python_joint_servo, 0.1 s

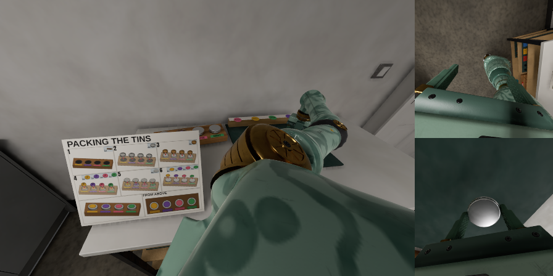R joints 118 133 -90 43 103 -110 58, -149 -777 73, 1 0 -100, -93 38 -1, 70. L joints 163 59 -137 119 158 -109 82, 359 309 329, 0 0 -100, 0 -100 0, 110. Torso joints 367. Base. Head -70 39. Camera 85 -81 535, 27 -73 -63, -94 -34 0
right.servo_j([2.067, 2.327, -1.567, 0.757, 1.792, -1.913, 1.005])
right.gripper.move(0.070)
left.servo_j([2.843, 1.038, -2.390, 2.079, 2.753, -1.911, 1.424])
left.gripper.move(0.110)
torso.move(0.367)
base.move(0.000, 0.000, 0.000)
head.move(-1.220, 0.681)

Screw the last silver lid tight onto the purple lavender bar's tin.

right.servo_j([1.947, 2.343, -1.431, 0.905, 1.951, -2.127, 0.772])
right.gripper.move(0.060)
left.servo_j([2.842, 1.037, -2.389, 2.078, 2.753, -1.910, 1.424])
head.move(-1.218, 0.681)
